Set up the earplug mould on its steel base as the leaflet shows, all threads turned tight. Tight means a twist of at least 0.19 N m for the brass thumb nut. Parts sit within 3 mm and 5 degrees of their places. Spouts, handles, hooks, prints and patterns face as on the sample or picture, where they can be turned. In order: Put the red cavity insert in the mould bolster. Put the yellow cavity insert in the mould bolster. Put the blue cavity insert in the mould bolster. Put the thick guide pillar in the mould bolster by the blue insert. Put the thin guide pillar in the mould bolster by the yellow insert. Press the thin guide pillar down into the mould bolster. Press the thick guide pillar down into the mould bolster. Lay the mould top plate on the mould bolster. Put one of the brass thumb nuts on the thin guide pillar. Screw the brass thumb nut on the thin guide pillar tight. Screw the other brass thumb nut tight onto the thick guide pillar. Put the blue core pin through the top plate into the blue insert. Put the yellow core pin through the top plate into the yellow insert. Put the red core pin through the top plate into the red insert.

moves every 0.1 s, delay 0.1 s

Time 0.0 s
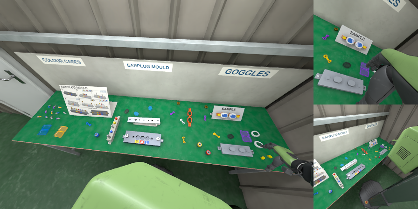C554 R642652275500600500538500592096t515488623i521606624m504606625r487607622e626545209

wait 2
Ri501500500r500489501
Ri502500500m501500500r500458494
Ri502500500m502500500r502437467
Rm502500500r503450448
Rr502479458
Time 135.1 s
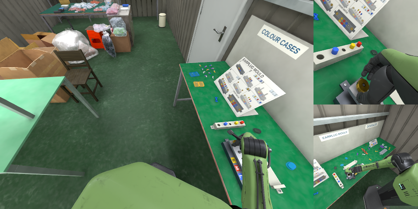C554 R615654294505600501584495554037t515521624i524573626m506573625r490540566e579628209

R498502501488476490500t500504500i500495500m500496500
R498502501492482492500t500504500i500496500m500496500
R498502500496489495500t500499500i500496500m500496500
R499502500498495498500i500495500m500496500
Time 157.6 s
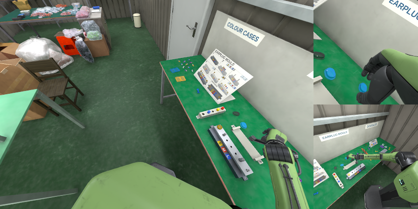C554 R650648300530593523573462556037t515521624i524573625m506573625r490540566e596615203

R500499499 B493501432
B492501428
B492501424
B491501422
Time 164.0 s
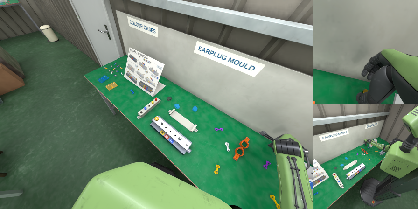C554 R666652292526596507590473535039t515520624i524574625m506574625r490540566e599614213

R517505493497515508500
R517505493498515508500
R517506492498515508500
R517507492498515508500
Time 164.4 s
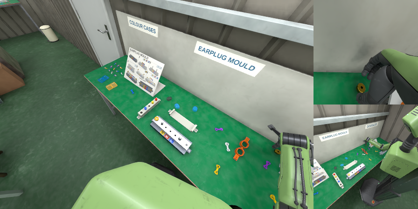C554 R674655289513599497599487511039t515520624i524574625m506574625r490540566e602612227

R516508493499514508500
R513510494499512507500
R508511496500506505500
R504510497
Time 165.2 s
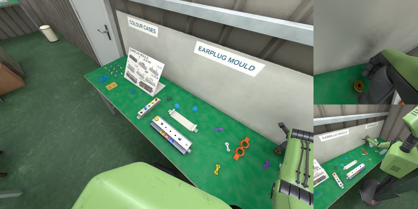C554 R680661286500600494600500492039t515520624i524574625m506574625r490540566e604607237

R501502499
R502504499500499500500
R503508499499498500500
R503512499499497500500
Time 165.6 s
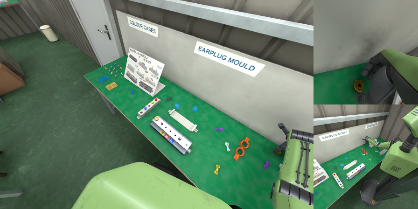C554 R681663286500600494600500493039t515520624i524574625m506574625r490540566e604607237

R502514499500496500500
R501514500500496500500t500504500i500497500m500497500
R500510500500497500500t500507500i500493500m500493500
R500506500t501505500i499498500m500498500
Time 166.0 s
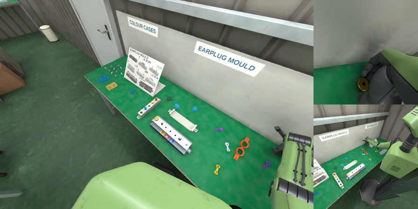C554 R682669286500600494600500499032t515523624i524571625m506571625r490540566e603608238

Rt500501500i500498500m500498500
Rt500503500i500496500m500496500
Ri500496500
Rt500504500i500496500m500495500
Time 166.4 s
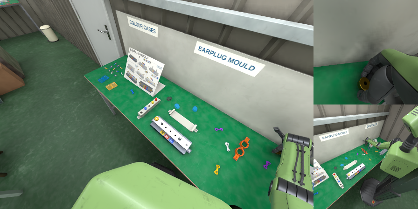C554 R682670285500600494600500500026t515526624i524567625m506567625r490540566e603608239

Rt500503499i500499499m500499499
R500495500500500499500t501510497i499496499m500497498r500500498
R500489500500499498500t502516495i499494498m499494497r500500497
R499483500500496495500t501516496i499493499
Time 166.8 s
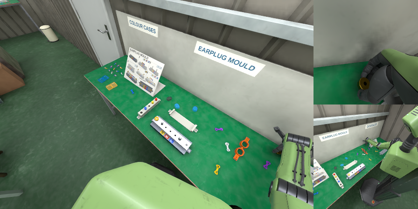C554 R682668285501600494600499500024t515528624i524567625m506567625r490540565e603608238

R497479501500492492500i499492498m500492498r500500497
R494477501501489490500i499491498r500500497
R492477503501488489500
R490479504502487490500r500500497
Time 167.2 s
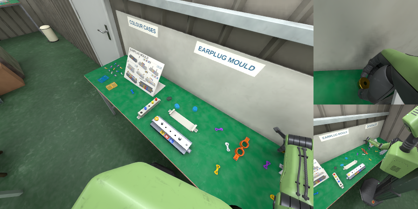C554 R681659286514599495598487512022t515529624i524566625m506566625r490540561e603610229

R489482505502487490500
R487485506502486491500i498493498r500501497
R486487507503485491500
R485489507503485492500
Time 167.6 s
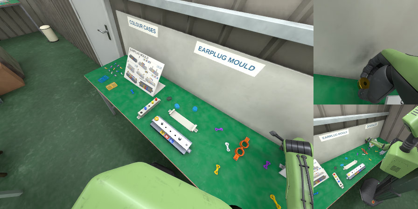C554 R676652288528596503591472531023t515529624i524566625m507566625r490541557e602611216

R484491506503486493500r499501499
R479493509502487495500
R476493512502490497500
R479495511501493499500
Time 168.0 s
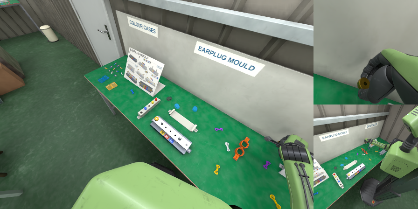C554 R668647293536592514579462548023t515529624i523566625m506566625r489542556e602610205

R485498507500496500500
R492500504
hold
hold
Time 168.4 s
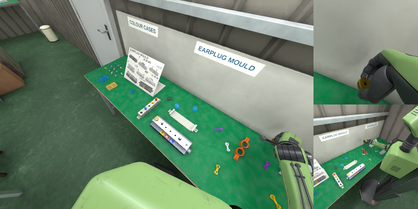C554 R664646294535592515577462551023t515529624i523566625m506566625r489542556e601611205

hold
B498500503
B493500512
B486500526
R499498500 B479499541
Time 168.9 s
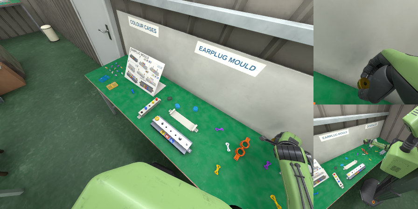C554 R664647294535592515577463551023t515529624i523566625m506566625r489542556e600611205

B473499553
R498498500 B467498563
R499499500 B463497570
R499499500 B460497576
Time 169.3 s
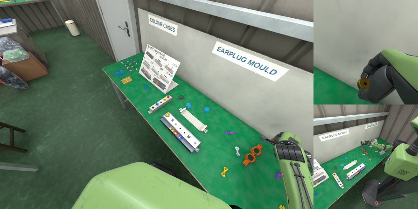C554 R664647295535592515577463551023t515529624i523566625m506566625r489542556e601611205

B459497576
B459497576
B460497574
B463497568
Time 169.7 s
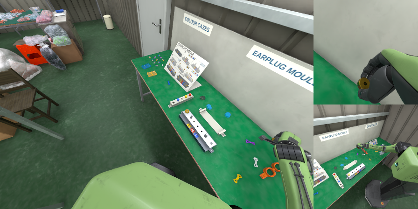C554 R664646295535592515577462551023t515529624i523566625m506566625r489542556e601612206

B468498559
B473498549
R501501500 B479498538
B486499525
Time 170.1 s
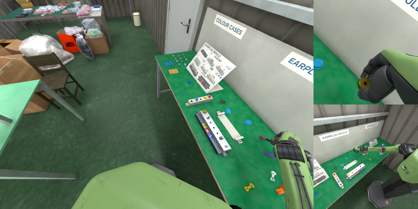C554 R664646295535592515577462551023t515529624i523566625m506566625r489542556e601612206

B494499510
R501500499
hold
hold
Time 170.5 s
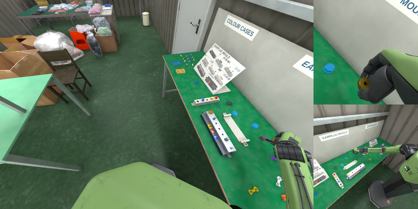C554 R664646295535592515577462551023t515529624i523566625m506566625r489542556e601611205

hold
R493498499500498500500 B500500500
R484498498500496500500
R471497497500494500500
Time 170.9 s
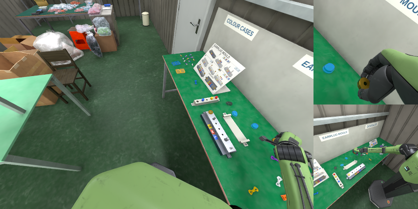C554 R663646294535592515577462552023t515529624i523566625m506566625r489542556e601611204

R459496495500492501500
R450495494499490501500
R446495495499489501500
R445496495498490502500
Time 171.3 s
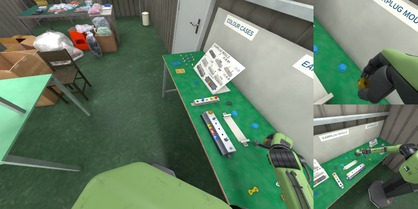C554 R647645292533593519571463560023t515529624i523566625m506566625r489542556e600609195

R446498495498493503500
R454499496496501506500
R464500497493509509500
R467501499491512511500
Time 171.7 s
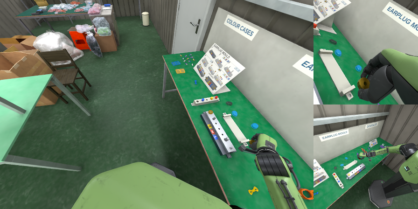C554 R626643290527595518567469567023t515529624i523566625m506566625r489542556e594612191

R467502500490511513500
R467505500490508513500
R471508499491505512500
R481511499494502508500
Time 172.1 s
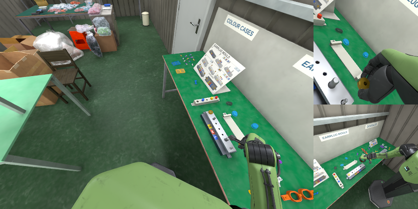C554 R611644289511599501581490558023t515529624i523566625m506566625r489542556e581626204

R490512500497499504500
R496508500
hold
R500500500
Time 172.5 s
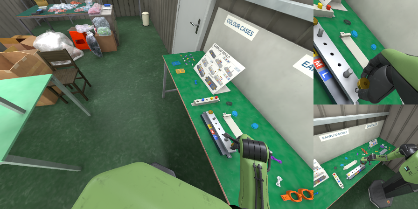C554 R606648288503600495581500558023t515529624i523566625m506566625r489542556e576629208

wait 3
R500500500
R500501499500501500500
R501502498501502500500
R501502497501502500500
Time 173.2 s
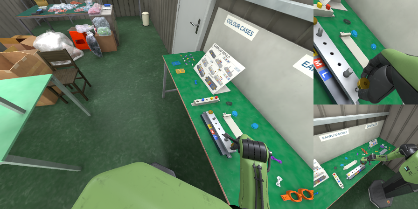C554 R606649288503600496582500557023t515529624i523566625m506566625r489542556e576629208

R501503498501501500500
R500504499
R500504499
R500504500
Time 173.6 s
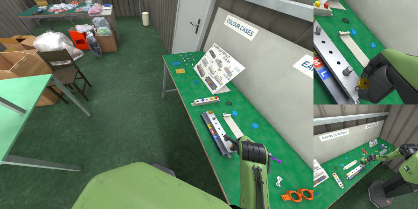C554 R606651287503600497583499556023t515529624i523566625m506566625r489542556e576628206

R500505500500499500500
R500505500
R500505500500499500500
R499505500
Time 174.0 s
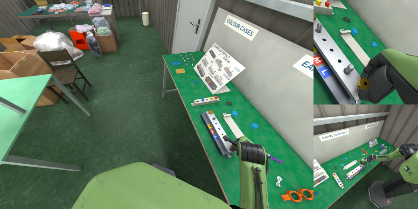C554 R606653287503600497582499557023t515528624i523566625m506566625r489542556e575628205

R500504500500499500500
R500503500
R500502500500499500500
hold
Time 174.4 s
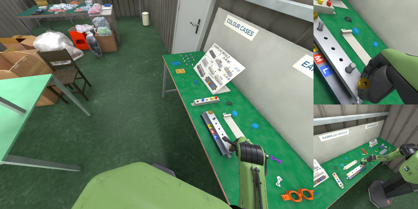C554 R606654287503600497581499559023t515528624i523566625m506566625r489542556e575629204

R500500500500500500500
hold
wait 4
R502500500502505502500t501514496i500494498m499493497r500501500
R504501500503509503500t500506499i500497500m500497499
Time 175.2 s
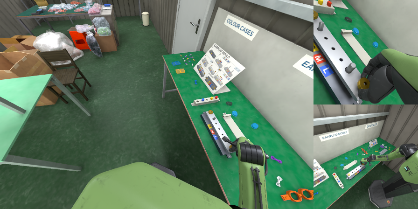C554 R606654287503600497581499559023t515528624i523566625m506566625r489542556e575628204

R504501501502507502500t501500500i500501500m500501500r500499500
R503501503t500499500i499503500m500503501r500499500
R503501507500499500500t500499500i499504500m500504501
R502501512500497500500t501499499i500505500m500505500
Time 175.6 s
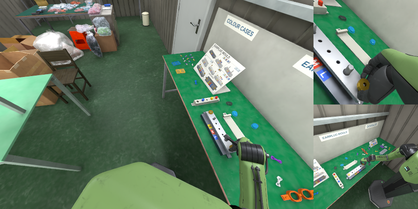C554 R607654288500600500586500551029t514523625i523567625m506567625r489542556e576629206

R503501515t502499499m500505500r500499503
R506501516501499500500i501503500r500499505
R511500514501500500500t503505499r500500506
R515500509500503500500t502508500r501499506
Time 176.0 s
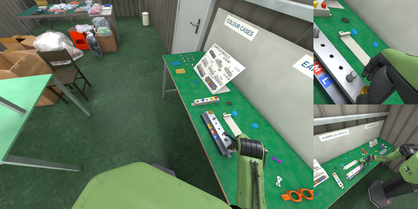C554 R608654293499600500584500554041t514515624i523571625m506572625r489541559e575630210

R517500502500506500500t500510499r501499505
R517500495500508500500t498509499
R514500489500508500500t495506499
R510500484500508500500
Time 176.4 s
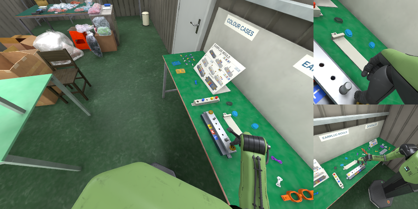C554 R614654294500600500588500547034t520523624i524572625m506572625r490540565e578628213

R503500482500507500500t493499501
R497501482500504500500t493496501
R491501486500500500500t494493501
R486501491500496500500t496490501
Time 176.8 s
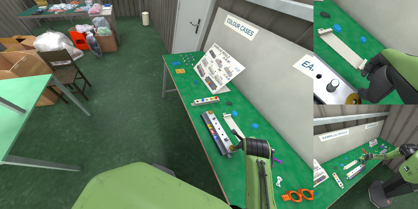C554 R616654288500600500593500538027t515531623i524572625m506572625r490540566e581626208

R483500498500493500500t499488502
R483500504500491500500t502489502
R486500511500490500500t504491501
R490500515500491500500t506495501
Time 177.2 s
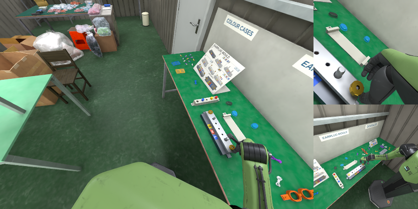C554 R610655287500600500588500547038t509519624i524572625m506572625r490540566e577628205

R496500517500494500500t506499500
R502500517500497500500t506503500
R508500513500500500500t504505500
R513500508500503500500t503508500
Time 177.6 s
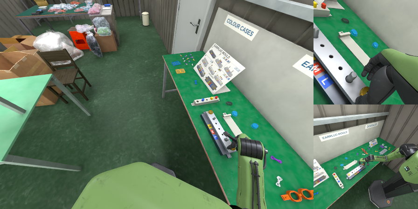C554 R609655294500600500584500554044t516513625i524572625m506572625r490540566e575630212

R516500501500506500500t500508499
R517500495500508500500t498510499
R514501489500509500500t496508499
R510501484500509500500t493505499
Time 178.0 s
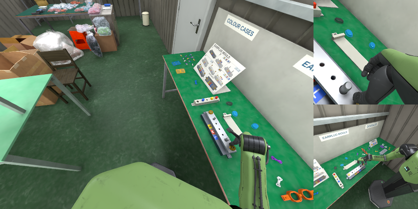C554 R614654294500600500588500547037t522520625i524572625m506572625r490540566e578628213

R503501481500507500500t492502500
R497501481500504500500t492498500
R491501485499500500500t493494501
R486501490499496500500t496491501
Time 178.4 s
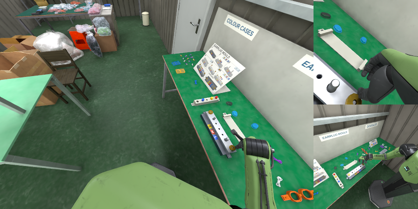C554 R616654288500600501592500538027t515531623i524572625m506572625r490540566e581626208

R483501497500493500500t498489501
R482501504500491500500t501489501
R485500510500491500500t504490501
R490500515500492500500t507493502
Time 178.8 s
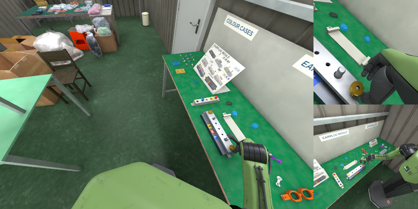C554 R610655287500600500589500546035t508522623i524572625m506572625r490540566e578627205

R496500517500494500500t508497501
R502500516t508502501
R508500513500500500500t506506500
R513500508500503500500t504508500
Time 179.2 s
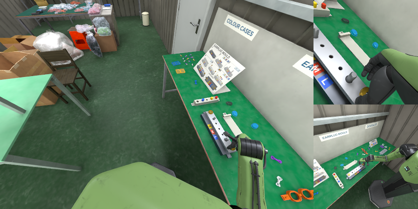C554 R609655293500600500584500554045t515512625i524572625m506572625r490540566e575630210

R515501501500506500500t501509499
R516501495500508500500t498509499
R513500489500509500500t496507499
R510500484500508500500t493505500
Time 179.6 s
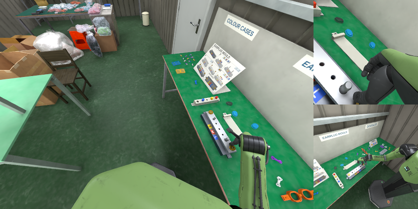C554 R614655294500600500588500547037t522520624i524572625m506572625r490540566e578628213

R503501482500506500500t492501500
R497501482500504500500t492497500
R490501485499500500500t493494500
R485501490499497500500t495491501
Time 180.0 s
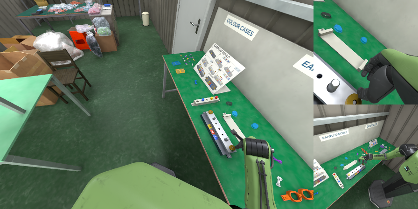C554 R616655288500600501592500538027t516530623i524572625m506572625r490540566e581626208

R483501497500493500500t498489502
R483501504500491500500t501489502
R485500510500491500500t504490501
R489500515500492500500t507493501
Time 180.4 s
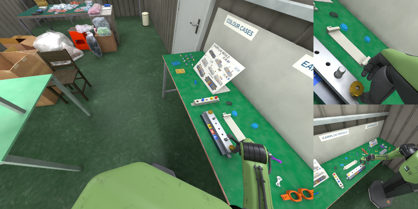C554 R611655287500600500589500546035t508522624i524572625m506572625r490540566e578627205

R495500517500494500500t508497501
R502499517500496500500t508502500
R508500513500500500500t505505500
R513500508501503500500t503507499
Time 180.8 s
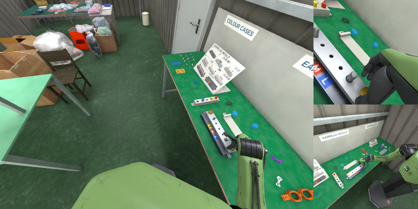C554 R609655294500600500584500554044t517513625i524572625m506572625r490540566e575630212

R515500501500506500500t500508499
R516500495500508500500t498508499
R514500489500509500500t495508499
R509501484500509500500t493505500
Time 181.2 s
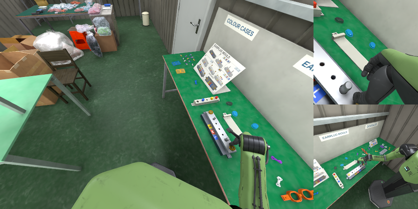C554 R614655294500600500588500547038t522520624i524572625m506572625r490540566e578628213

R503501481500507500500t492502500
R497501482499504500500t492498501
R490501485499500500500t493494501
R485501490500496500500t496492501
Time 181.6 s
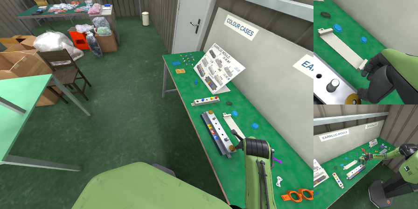C554 R616655288500600500592500538028t516530623i524572625m506572625r490540566e581626208

R483501497500493500500t499489501
R483500503500492500500t501489501
R489500504500494500500t504491501
Rt506494501
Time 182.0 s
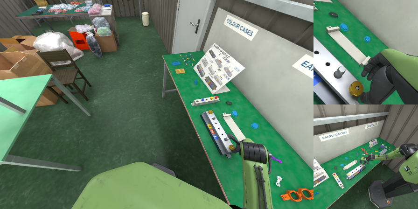C554 R610655287500600500588500547037t508520624i524572625m506572625r490540566e577628205

Rt507497501
Rt505500501
R499500500t504502500
Rt503504500
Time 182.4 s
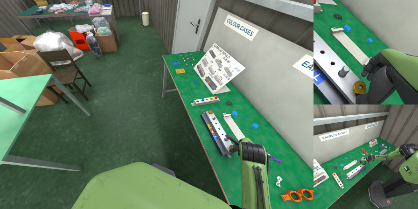C554 R610655287500600500588500548042t514516625i524572625m506572625r490540566e577628204

Rt502504500
R499500501t502505500
Rt502505500
Rt502506499
R500500501500500500500
Rt503506499
R499500505500498500500t503506499
